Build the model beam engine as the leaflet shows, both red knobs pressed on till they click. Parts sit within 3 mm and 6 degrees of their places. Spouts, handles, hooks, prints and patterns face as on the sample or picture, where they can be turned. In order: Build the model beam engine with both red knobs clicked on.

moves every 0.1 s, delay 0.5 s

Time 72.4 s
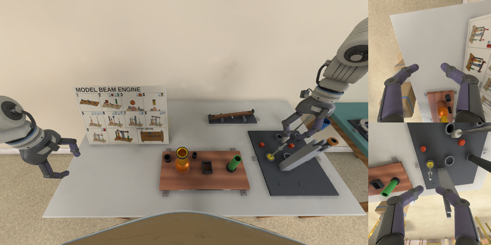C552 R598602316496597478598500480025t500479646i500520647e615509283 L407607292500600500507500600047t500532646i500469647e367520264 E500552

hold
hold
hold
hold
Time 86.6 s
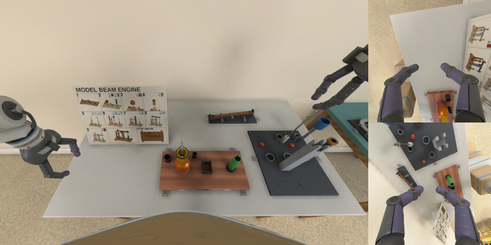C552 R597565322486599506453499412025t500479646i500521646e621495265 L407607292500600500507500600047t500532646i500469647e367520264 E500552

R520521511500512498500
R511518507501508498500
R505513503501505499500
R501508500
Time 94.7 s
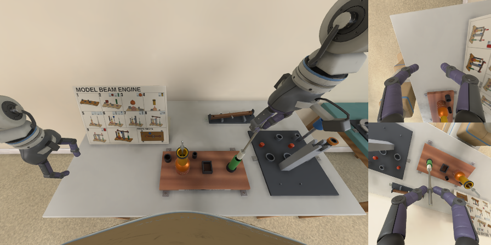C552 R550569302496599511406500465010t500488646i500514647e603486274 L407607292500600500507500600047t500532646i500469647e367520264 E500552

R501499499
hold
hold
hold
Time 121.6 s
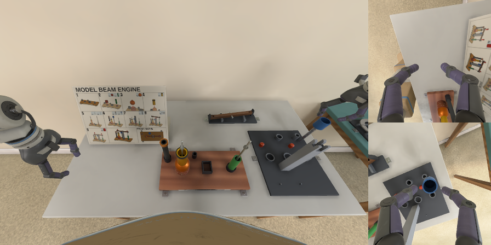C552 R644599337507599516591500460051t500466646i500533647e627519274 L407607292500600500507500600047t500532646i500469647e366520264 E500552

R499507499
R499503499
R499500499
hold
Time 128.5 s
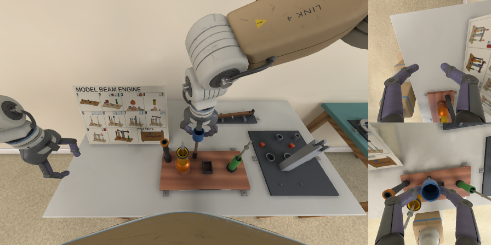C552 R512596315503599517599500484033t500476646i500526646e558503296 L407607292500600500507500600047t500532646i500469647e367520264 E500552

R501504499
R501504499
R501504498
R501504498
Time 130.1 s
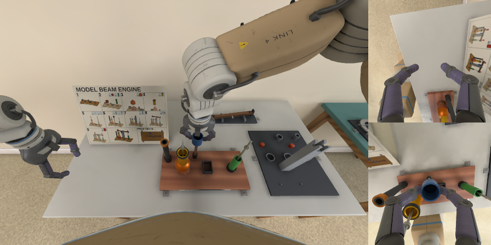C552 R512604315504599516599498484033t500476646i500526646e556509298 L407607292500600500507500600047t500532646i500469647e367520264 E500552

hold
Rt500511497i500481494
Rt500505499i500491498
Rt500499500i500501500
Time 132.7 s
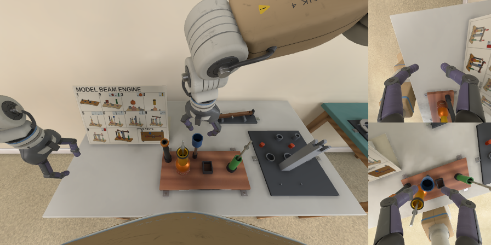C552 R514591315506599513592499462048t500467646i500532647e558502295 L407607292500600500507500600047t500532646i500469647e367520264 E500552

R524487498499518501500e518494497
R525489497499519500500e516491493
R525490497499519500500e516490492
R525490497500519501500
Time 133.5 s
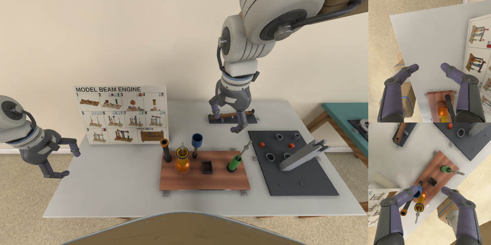C552 R532579314510599506557499418048t500467646i500532647e572490289 L407607292500600500507500600047t500532646i500469647e367520264 E500552

R526493497500519501500e518495490
R526493497500519501500
R526494498500518501500
R526494498500518500500
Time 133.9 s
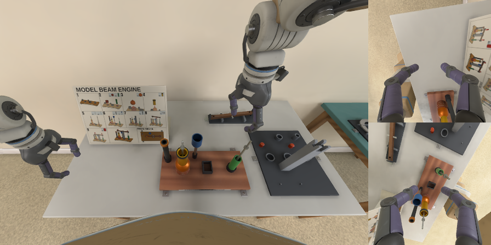C552 R543575313510599502533499405048t500467646i500532647e581489286 L407607292500600500507500600047t500532646i500469647e367520264 E500552

R526494497500519500500
R526494497500519501500e515497488
R526494497500518501500e514495486
R526494497501518500500
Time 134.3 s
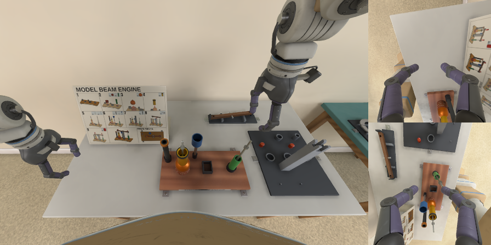C552 R554573312508600500504499400048t500467646i500532647e590487282 L407607292500600500507500600047t500532646i500469647e367520264 E500552

R527495498501519500500
R527496498500519501500
R526497497500518501500
R526497497501518500500
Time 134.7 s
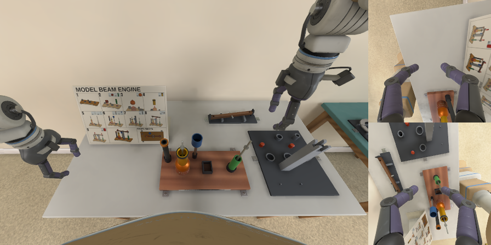C552 R565570312506600497476499403048t500467646i500532647e599486277 L407607292500600500507500600047t500532646i500469647e367520263 E500552

R527499497501519500500
R526501496501519500500
R526503495501518500500
R525504494501518500500e513506491
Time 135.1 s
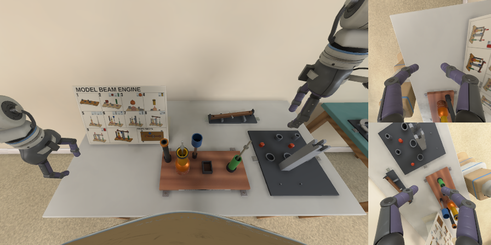C552 R576569311504600496450499414048t500467646i500532647e607487272 L407607292500600500507500600047t500532646i500469647e367520264 E500552

R524506494500518500500
R524507493501519500500
R523509493501519500500
R523510492501519500500
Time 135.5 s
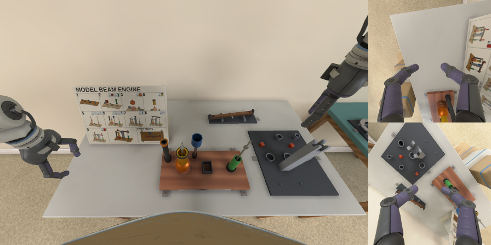C552 R587569310502600497427500431048t500467646i500532647e615490268 L407607292500600500507500600047t500532646i500469647e367520264 E500552

R521511492501518500500
R519513492501518499500
R517515493501517499500
R513515494501515500500
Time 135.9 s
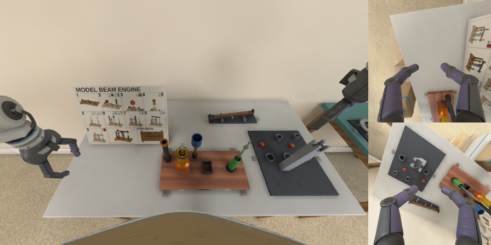C552 R598572308501600498411500454048t500467646i500532647e622495263 L407607292500600500507500600047t500532646i500469647e367520264 E500552

R509514496501513500500
R505512497501511499500
R502509498500507499500
R500507498500504500500
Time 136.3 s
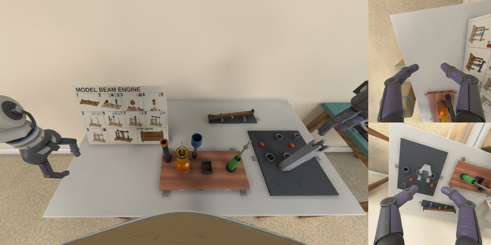C552 R607578305500600499402500481048t500467646i500532647e628501259 L407607292500600500507500600047t500532646i500469647e366520264 E500552

R500504498
R500501499
hold
hold
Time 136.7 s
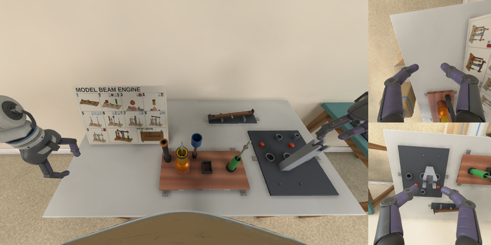C552 R610585304500600500400500499048t500467646i500532647e632507257 L407607293500600500507500600047t500532646i500469647e366520264 E500552

hold
hold
hold
R499498499
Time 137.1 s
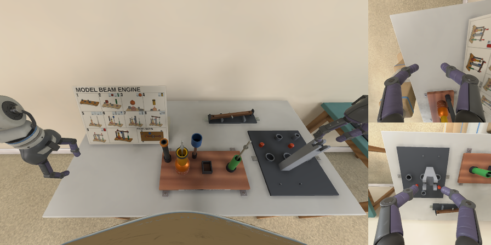C552 R610587304500600500400500501048t500467646i500532647e633508257 L407607293500600500507500600047t500532646i500469647e366520264 E500552

hold
R499499498
hold
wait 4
R500501499e498497501
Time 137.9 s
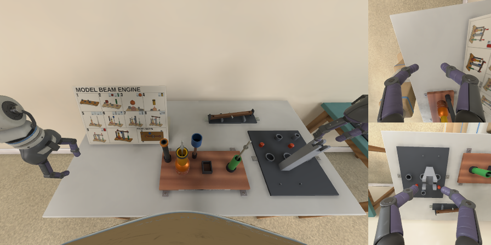C552 R610586304500600500400500501048t500467646i500532647e633508257 L407607293500600500507500600047t500532646i500469647e367520264 E500552

R500505499
R500511499500501500500
R500516499
R501517499
R500516498
R500512498
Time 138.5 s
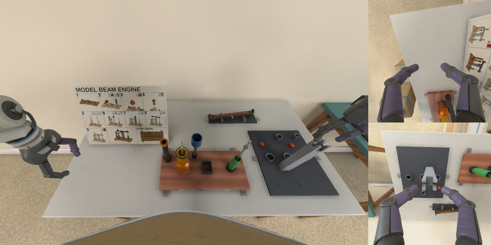C552 R610587304500600500400500501048t500467646i500532647e633507257 L407607292500600500507500600047t500532646i500469647e367520264 E500552

R500509499
R500506499
R500503499
hold
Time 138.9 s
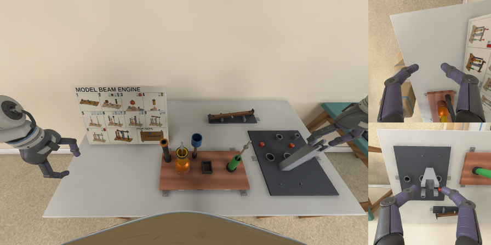C552 R610594304500600499400500502048t500467646i500532647e633510258 L407607292500600500507500600047t500532646i500469647e366520264 E500552

hold
hold
Rt500505500i500495500
hold
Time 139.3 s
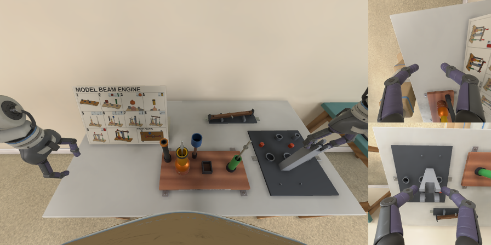C552 R610598304500600499400500502048t500467646i500532647e634512259 L407607292500600500507500600047t500532646i500469647e366520264 E500552

Rt500505500i500495500
Rt500505500i500495500
Rt500505500i500495500
Rt500505500i500495500
Rt500504499i500494499
Rt500511496i500483494
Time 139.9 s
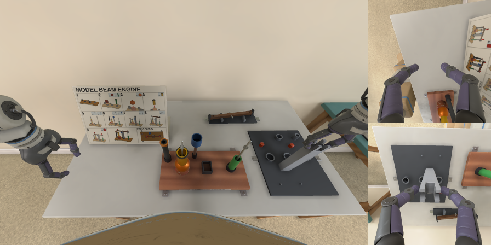C552 R610598304500600500400500502042t500471646i500529647e634513259 L407607292500600500507500600047t500532646i500469647e366520264 E500552

Rt500518493i500473489
Rt500519493i500471488
Rt500520492i500471488
hold
Rt500519493
hold
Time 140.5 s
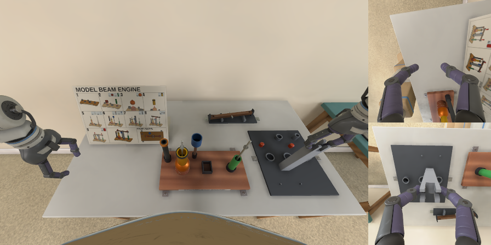C552 R610598304500600500400500502032t500476646i500525646e634513259 L407607292500600500507500600047t500532646i500469647e366520264 E500552

hold
R499494499
R499489499
R499483498500497500500
R497478499500494500500
R493474500500491500500e493484501
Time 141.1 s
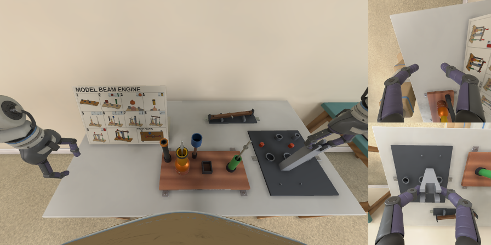C552 R610599304500600500400500502031t500477646i500525646e634513259 L407607292500600500507500600047t500532646i500469647e366520264 E500552

R488472502500488500500e490480503
R482470503500486500500
R476469505500484500500
R469472507500483500500
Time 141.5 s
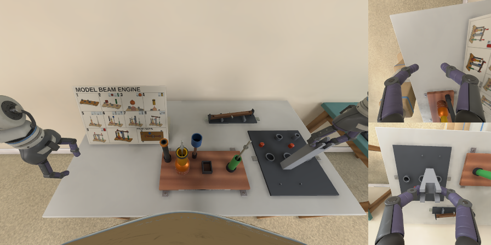C552 R610594304500600500400500499031t500477646i500525646e634511258 L407607292500600500507500600047t500532646i500469647e366520264 E500552

R464476508500483500500
R461479509500482500500
R459481510500482501500e471480517
R459485510500483501500e471482517
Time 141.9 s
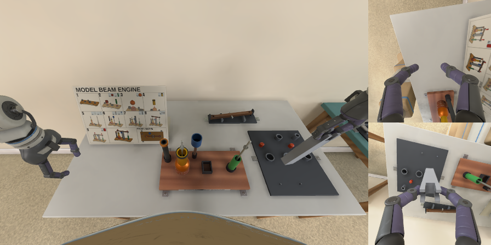C552 R604582305500600500402500480031t500477646i500525646e630504259 L407607293500600500507500600047t500532646i500469647e366520264 E500552

R459486510500482501500e470485518
R460489509500482501500e470489517
R462493508500483501500e471492516
R460495506500482501500
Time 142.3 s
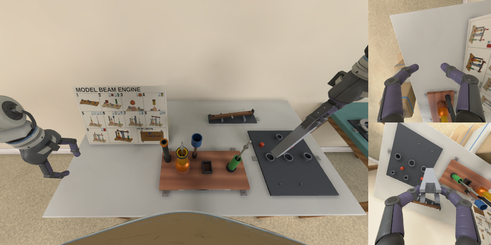C552 R588572309501600500411501455031t500477646i500525646e621495265 L407607292500600500507500600047t500532646i500469647e367520264 E500552

R458497503500482501500
R459499499501483501500
R459501495501483501500
R458504490500482500500
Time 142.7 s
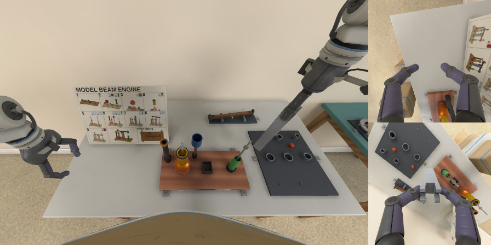C552 R571567314501600500426500433031t500477646i500525646e608488272 L407607292500600500507500600047t500532646i500469647e367520264 E500552

R459507486500482501500
R463510483500483501500e476501507
R468513481500483501500e478502507
R474516481500484501500e481504508
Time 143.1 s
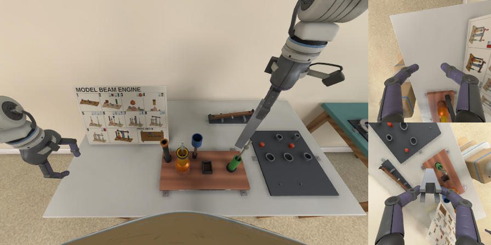C552 R552567315500600500446500416031t500477646i500525646e595485278 L407607292500600500507500600047t500532646i500469647e367520264 E500552

R479518483500486501500
R485520486500487501500
R490520490500489501500
R494518493500491501500
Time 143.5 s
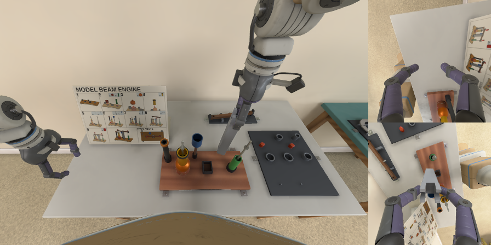C552 R535571309501600500470500405031t500477646i500525646e583485282 L407607292500600500507500600047t500532646i500469647e367520264 E500552

R497516495500493500500
R500511498500496500500
R501507499500498500500
R501503499
